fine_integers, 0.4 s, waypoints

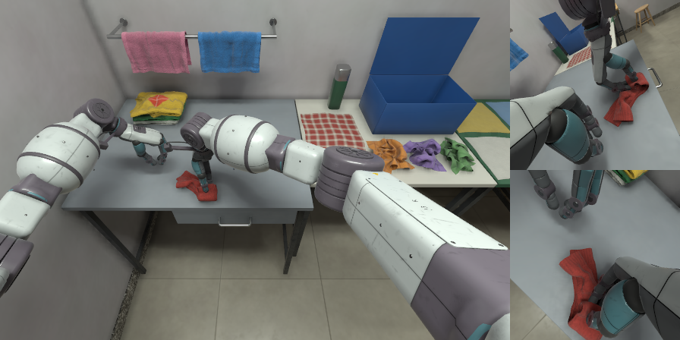R 671 181 819, -49 -11 -87, 85 17 -50, 12, tips 21 42 153, 30 74 155, 6 75 154. L 749 365 873, 0 1 -100, -42 91 1, 4, tips 21 -46 153, 30 -70 154, 6 -70 154. Base. Head 0 49. Camera 112 -1 1542, 66 0 -75, 0 -100 0
67145,18139,81860,-17443,-21385,5784,1228,2140,4209,15294,2999,7438,15463,565,7517,15440,74912,36516,87272,6729,-30656,-152,443,2103,-4558,15322,2982,-7044,15411,568,-7038,15430,0,0,0,-12,8488

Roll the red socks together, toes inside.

67817,18278,81936,-18847,-23051,2976,2257,2152,3710,15353,2993,7891,15482,565,8017,15440,74939,36511,87208,6733,-30657,-157,392,2176,-4511,15318,2980,-7052,15411,567,-7049,15478,22,-23,-7,118,8337
